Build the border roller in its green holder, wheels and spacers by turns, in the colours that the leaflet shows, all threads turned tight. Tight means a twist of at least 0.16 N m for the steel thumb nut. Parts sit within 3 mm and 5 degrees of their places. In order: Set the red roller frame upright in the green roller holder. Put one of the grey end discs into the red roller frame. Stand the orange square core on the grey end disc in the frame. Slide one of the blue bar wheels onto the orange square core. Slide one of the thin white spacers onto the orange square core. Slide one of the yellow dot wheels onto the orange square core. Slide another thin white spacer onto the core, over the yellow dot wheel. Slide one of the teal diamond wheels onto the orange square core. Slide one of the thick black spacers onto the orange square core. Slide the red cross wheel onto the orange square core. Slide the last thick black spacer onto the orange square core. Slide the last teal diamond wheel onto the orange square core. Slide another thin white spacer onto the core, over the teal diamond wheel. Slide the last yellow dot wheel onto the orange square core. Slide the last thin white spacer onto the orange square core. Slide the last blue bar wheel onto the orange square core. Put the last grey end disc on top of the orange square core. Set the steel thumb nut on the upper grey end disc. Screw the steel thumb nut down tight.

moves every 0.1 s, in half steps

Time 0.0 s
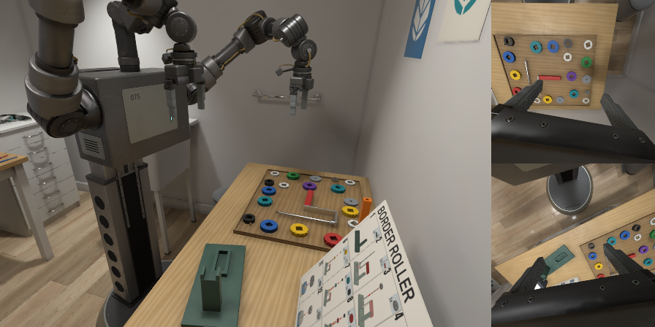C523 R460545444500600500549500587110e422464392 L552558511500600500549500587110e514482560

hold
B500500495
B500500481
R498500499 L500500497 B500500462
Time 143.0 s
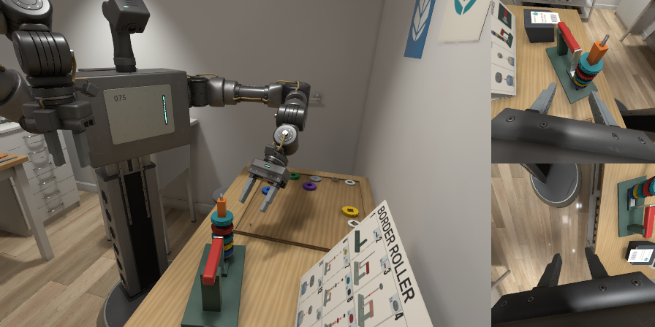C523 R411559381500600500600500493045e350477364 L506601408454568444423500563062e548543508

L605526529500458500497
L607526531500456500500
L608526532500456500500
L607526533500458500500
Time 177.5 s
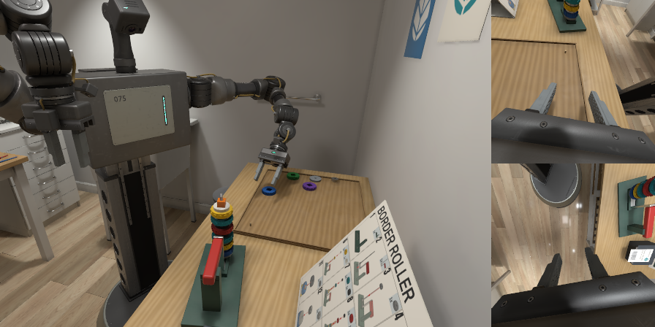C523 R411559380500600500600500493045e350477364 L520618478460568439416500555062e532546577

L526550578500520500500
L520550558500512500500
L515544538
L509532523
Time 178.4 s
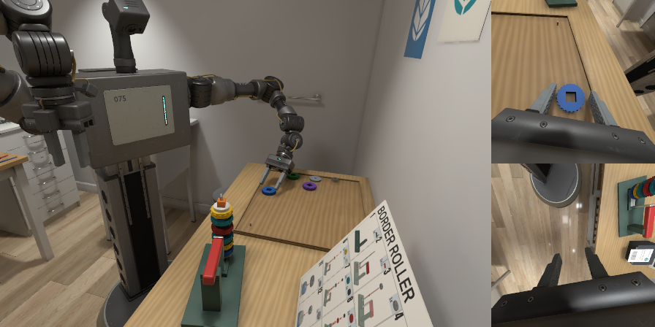C523 R411559380500600500600500493045e350477364 L525630492454568443422500562062e530547579

hold
L500514500
L500526500e510500488
L498530499
L500520497
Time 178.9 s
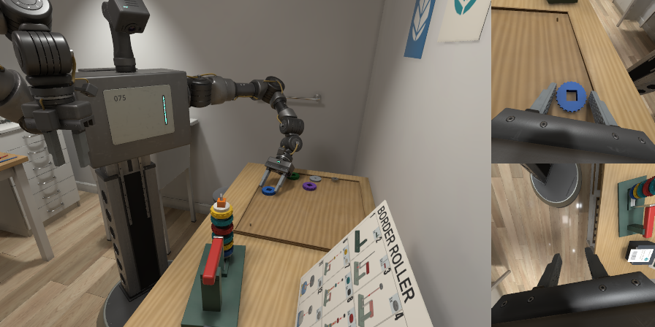C523 R411559380500600500600500493045e350477364 L525633492454568443422500563062e532547577

L500512500
L500506500
hold
hold
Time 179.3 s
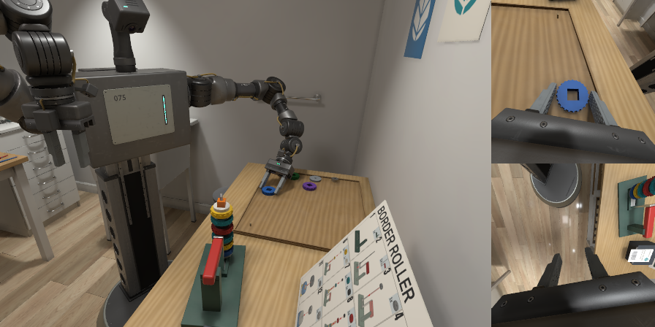C523 R411559380500600500600500493045e350477364 L525635492454568443422500562062e532548577

hold
L500500500500500500460
L500500500500500500460
L499500502500500500460
L500498500500500500460
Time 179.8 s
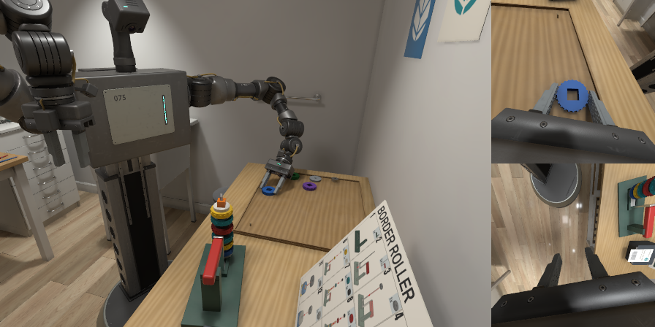C523 R411559380500600500600500493045e350477364 L525635492454568443422500562056e532548577

L500500500500500500490
L500500500500500500490
L500488500500500500490
L499468502
L495444488500498500500
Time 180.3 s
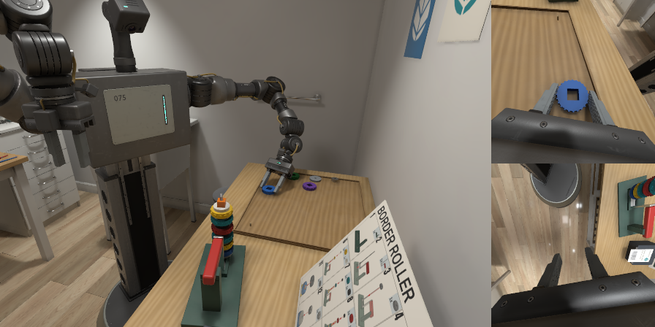C523 R411559380500600500600500493045e350477364 L525633492454568443422500562056e532547578

L485428465500496500500
L474424437500492500500
L466432415500488500500
L462440404500486500500
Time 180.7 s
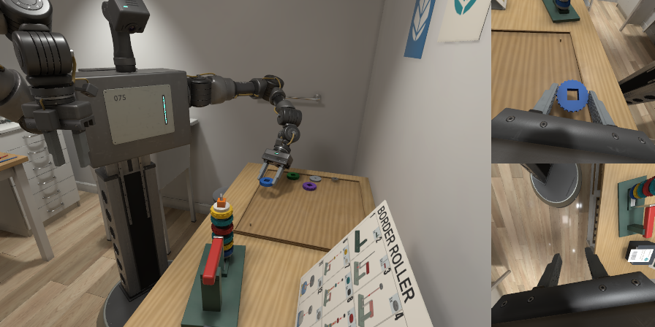C523 R410559380500600500600500493045e350477364 L521620482457569441419500558056e531545578

L462444401500486500500
L462442401500486500500
L462442401499486502500e540488432
L459444402497486500500e543486422
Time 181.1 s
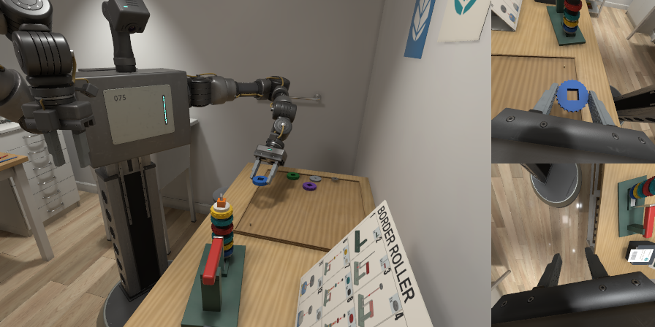C523 R411559380500600500600500493045e350477364 L515610465462569438414500552056e538544567

L460444400498486499500e542482411
L459444402500486500500e539480402
L462442401500486500500e535474391
L462442401500486500500e530468385
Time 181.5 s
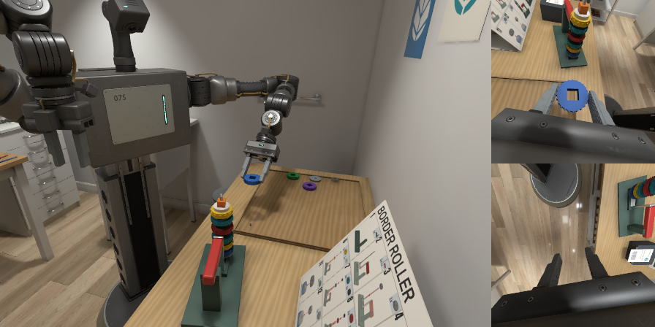C523 R411559380500600500600500493045e350477364 L506598444469568434409500543056e546540549

L462444401500486500500e524464380
L459444402500486500500e514454372
L461444403498486499500e505446374
L461444403498486499500
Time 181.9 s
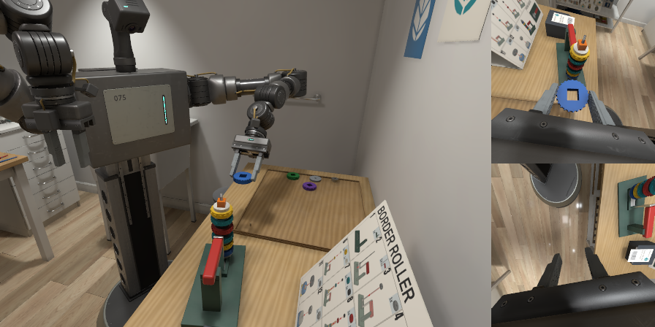C523 R411559380500600500600500493045e350477364 L498588425475569432406500534056e549532525

L462444401500486500500
L462454404500488500500
L462466407500490500500
L465486420
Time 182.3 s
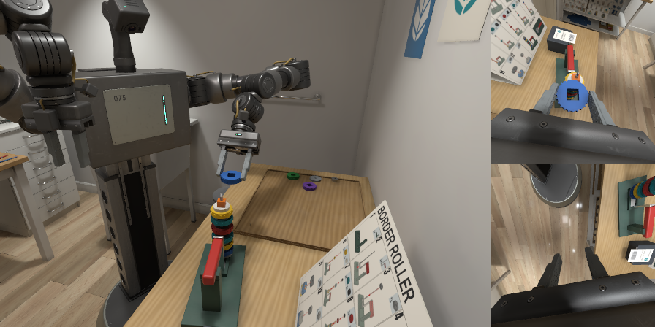C523 R410559380500600500600500493045e350477364 L491579407481569430404500526056e545523502

L472502433498496499500
L480512452
L487512469e489504466
L493506484e494500482
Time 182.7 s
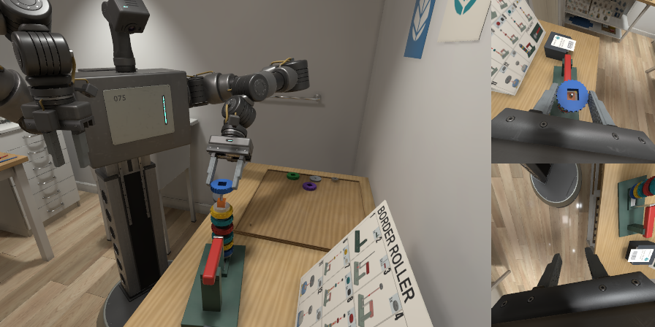C523 R411559380500600500600500493045e350477364 L487580397482569429403500525056e542523490

Le496498492
L498500499
hold
hold
hold
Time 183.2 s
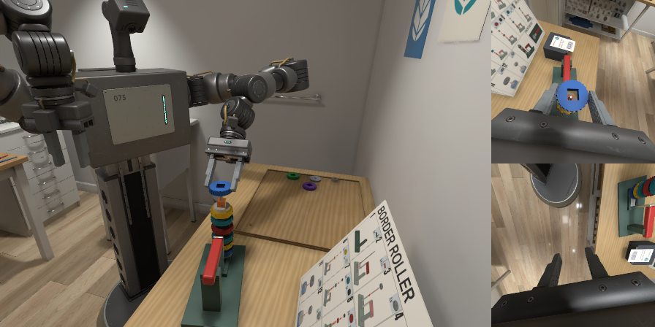C523 R411559380500600500600500493045e350477364 L486581396482568429403500525056e541523489

L500514500
L500528500500500503500
L502534501
L503528500
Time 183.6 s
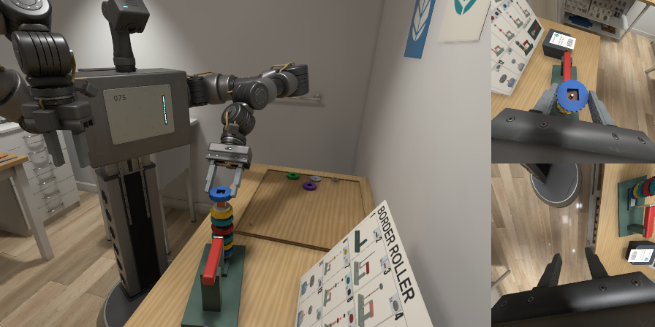C523 R411559380500600500600500493045e350477364 L486585396481568429403499525056e542526489

L500520500
L500514500
hold
hold
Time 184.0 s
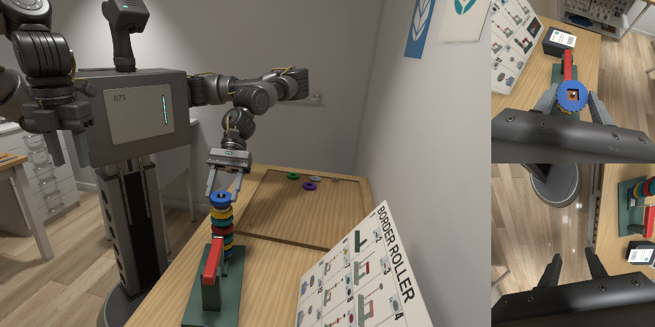C523 R410559380500600500600500493045e350477364 L486588395481568429403499525056e542529489

hold
L499508502
L499516502
L499520502
L500514500
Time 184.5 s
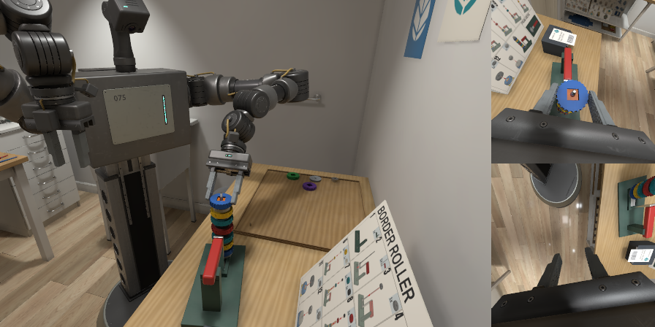C523 R410559380500600500600500493045e350477364 L486590396481568429403499525056e542531489

hold
hold
hold
L499500502
L500500503
